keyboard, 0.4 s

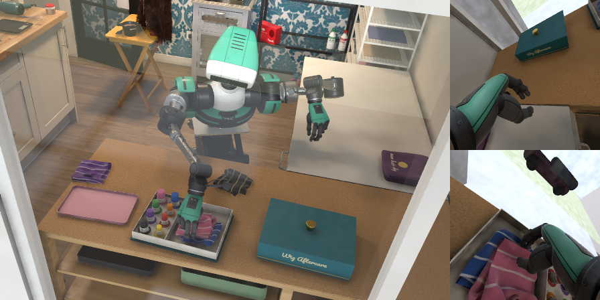R -34 1155 1080, -1 100 -2, -26 -3 -96, 27, tips 15 26 124, 24 67 125, 6 68 125, -10 41 64, -21 40 57. L 429 1003 1508, -1 100 1, -28 -1 96, 24, tips 15 -27 124, 24 -66 125, 6 -66 125, -10 -40 66, -22 -39 59. Base. Camera 1993, 4 59 81, 100 -7 0

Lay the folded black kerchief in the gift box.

R> a1 r1 s2 k2 ring 0 -1 1
